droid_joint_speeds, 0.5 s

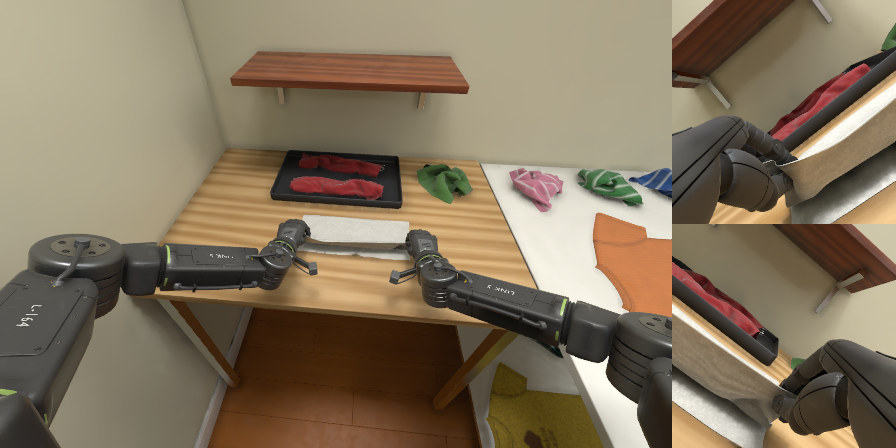R joints 58 36 -92 87 -18 -49 106, 642 -133 882, 54 9 -84, 84 -1 54, 0, tips 15 45 100, 15 51 107, 4 40 101, -11 41 102, -24 43 92. L joints 70 36 -110 86 -16 -49 119, 647 145 884, 53 -9 -84, -84 1 -54, 0, tips 12 -45 100, 23 -42 104, 3 -48 105, -11 -41 102, -23 -42 92. Torso joints 779. Base. Head 6 45. Camera 136 8 1452, 71 7 -70, 10 -100 0

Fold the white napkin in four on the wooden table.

[-0.07, -0.02, 0.02, -0.05, -0.12, 0.01, 0.07, 1.00, 0.000, 0.000, 0.000, 0.000, 0.000, 0.000, 0.000, 0.000, 0.000, 0.000, 0.000, 0.000, 0.000, 0.000, 0.000, -0.07, -0.02, 0.02, -0.05, -0.11, -0.01, 0.07, 1.00, 0.000, 0.000, 0.000, 0.000, 0.000, 0.000, 0.000, 0.000, 0.000, 0.000, 0.000, 0.000, 0.000, 0.000, 0.000, 0.000, 0.000, 0.000, 0.000, 0.00, 0.00]
